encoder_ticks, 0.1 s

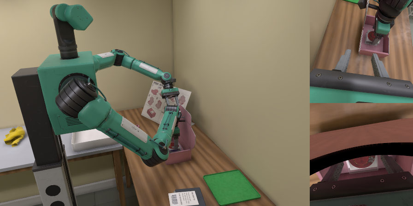R joints 41 0 -62 77 35 -97 60, 537 79 60, 0 -1 -100, 0 -100 1, 90. L joints 86 56 -110 88 139 -51 -84, 609 255 220, -1 -71 -70, -100 1 1, 50. Torso joints 776. Base. Camera 145 -1055 807, 23 90 -37, 96 -27 -5
2513,2054,1341,2928,2450,939,2735,90,3031,2682,799,3051,3624,1463,1087,50,776,0,0,2048

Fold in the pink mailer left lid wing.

2523,2058,1354,2968,2461,900,2745,90,3031,2683,799,3052,3624,1463,1087,50,776,0,0,2048
